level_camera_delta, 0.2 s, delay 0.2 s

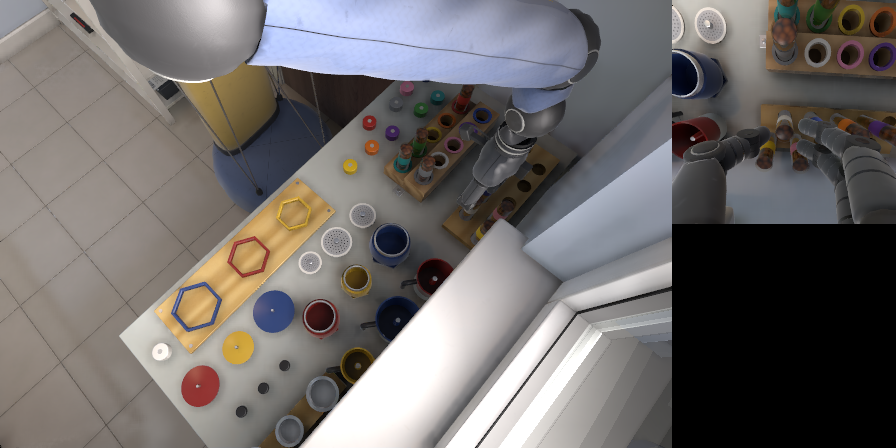R 258 737 342, 0 100 -1, 69 1 72, 35, tips 0 -29 177, 15 28 178, -15 28 178. Base. Camera 1655, -4 94 35, 100 4 0

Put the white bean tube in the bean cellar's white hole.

R503500497500500500500t500500500i500500500m500500500 B500500500
